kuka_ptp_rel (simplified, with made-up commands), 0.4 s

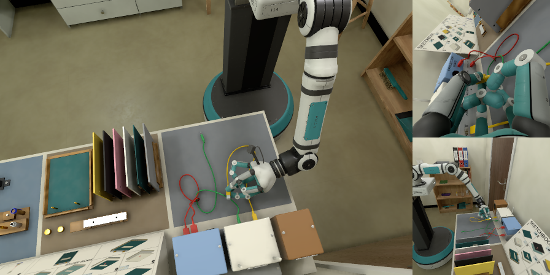R joints 8 77 71 -96 67 -16, 695 -316 87, 16 -95 -28, 24 31 -92, 11, tips 0 -8 147, 26 -8 108, 8 15 147, -8 14 149, 20 6 93. Torso joints 733. Base. Camera 867 -400 927, -40 4 -91, 19 98 -4

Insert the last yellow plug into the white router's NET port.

PTP_REL {A1 -1.79, A2 1.31, A3 1.09, A4 -9.79, A5 2.01, A6 -6.09}
GRIP(0.0)
